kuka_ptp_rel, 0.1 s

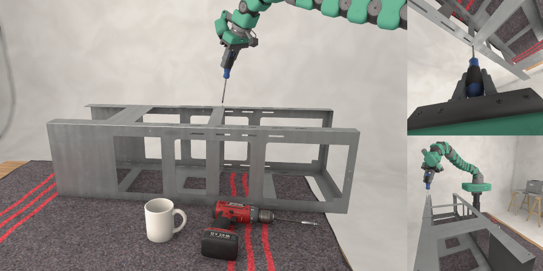R joints 86 26 -24 -3 5 27 1, 574 -623 1168, 34 -33 -88, 63 78 -5, 29. Torso joints 476. Camera 520 536 1257, 12 -95 -30, -99 -12 0

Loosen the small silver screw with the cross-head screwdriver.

PTP_REL {A1 -3.33, A2 -0.89, A3 1.47, A4 1.40, A5 -1.32, A6 -0.71, A7 9.75}
GRIP(18.9)
